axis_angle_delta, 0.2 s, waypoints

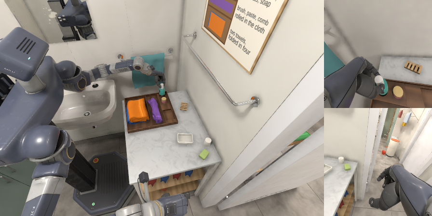R 488 -420 192, 22 38 -90, 96 -25 13, 34, tips 15 13 125, 15 80 125, 6 43 74, -10 40 66, -21 39 60. L 600 309 128, 21 -37 -91, -87 -49 0, 10, tips 16 -29 124, 15 -62 125, 7 -45 63, -10 -43 56, -22 -42 50. Base. Camera 404 -550 850, 15 66 -74, 97 -23 -1

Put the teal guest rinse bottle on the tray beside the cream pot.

right position: 0.0 0.0 0.1; rotation: -0.55 0.43 0.72 0.8; gripper: 3.3; thumb: 0.0 0.0 0.0; index: 0.0 0.0 0.0; middle: 0.0 0.0 0.0; ring: 0.0 0.0 0.0; little: 0.0 0.0 0.0
left position: 0.0 0.5 -1.7; rotation: -0.01 -0.13 0.99 0.5; gripper: 0.0; thumb: 0.1 -1.3 -0.4; index: 0.2 1.3 -0.4; middle: 0.0 0.0 0.0; ring: 0.0 0.0 0.0; little: 0.1 0.1 0.1
base: -0.1 0.0 0.0
